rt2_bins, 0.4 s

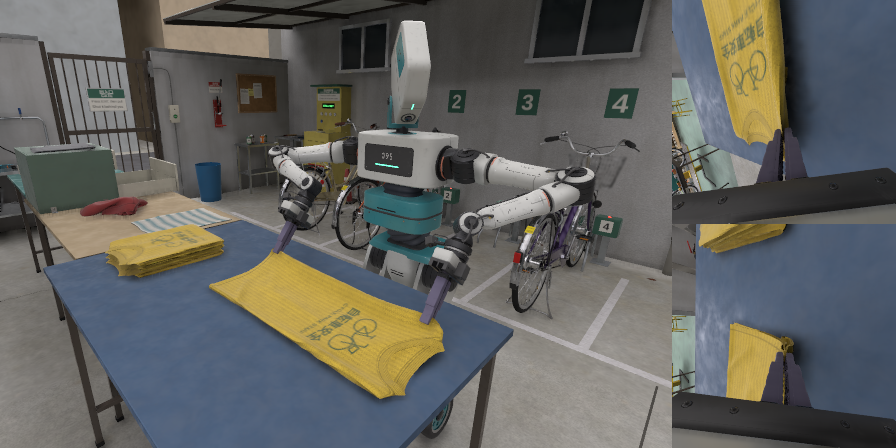R 460 -216 62, 61 0 -79, -79 1 -61, 4. L 464 383 60, 61 -1 -80, -80 1 -61, 4. Base. Camera 1197 789 567, -68 -67 -31, -70 71 1

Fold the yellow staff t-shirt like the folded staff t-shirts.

0 113 128 114 127 133 128 255 114 128 115 128 134 128 255 128 128 128
